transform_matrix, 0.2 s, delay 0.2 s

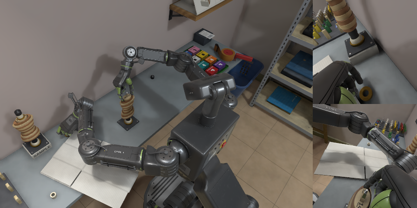R 451 56 222, -38 0 -93, 0 100 0, 29, tips 16 17 125, 14 79 125, 7 45 63, -10 43 56, -22 42 50. L 624 342 26, 25 0 -97, 0 -100 0, 25, tips 16 -19 106, 16 -75 107, 6 -44 75, -10 -40 66, -22 -39 60. Base. Camera -205 618 1123, 42 -52 -74, -73 -68 6
right matrix: -0.926 0.001 -0.377 0.451 0.000 1.000 0.001 0.056 0.377 0.001 -0.926 0.222; gripper: 0.029; thumb: 0.016 0.017 0.125; index: 0.014 0.079 0.125; middle: 0.007 0.045 0.063; ring: -0.010 0.043 0.056; little: -0.022 0.042 0.050
left matrix: 0.967 -0.004 0.255 0.624 -0.003 -1.000 -0.005 0.342 0.255 0.004 -0.967 0.026; gripper: 0.025; thumb: 0.016 -0.019 0.106; index: 0.016 -0.075 0.107; middle: 0.006 -0.044 0.075; ring: -0.010 -0.040 0.066; little: -0.022 -0.039 0.060
base: 0.000 0.000 0.000

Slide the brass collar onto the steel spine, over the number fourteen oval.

right matrix: -0.926 0.001 -0.377 0.483 0.001 1.000 0.001 0.045 0.377 0.001 -0.926 0.238; gripper: 0.041; thumb: 0.015 0.007 0.125; index: 0.014 0.085 0.126; middle: 0.007 0.042 0.072; ring: -0.010 0.041 0.063; little: -0.021 0.039 0.057
left matrix: 0.967 -0.004 0.255 0.624 -0.003 -1.000 -0.004 0.342 0.255 0.004 -0.967 0.026; thumb: 0.016 -0.019 0.107; index: 0.017 -0.076 0.107; middle: 0.005 -0.044 0.075; ring: -0.010 -0.041 0.066; little: -0.021 -0.039 0.060
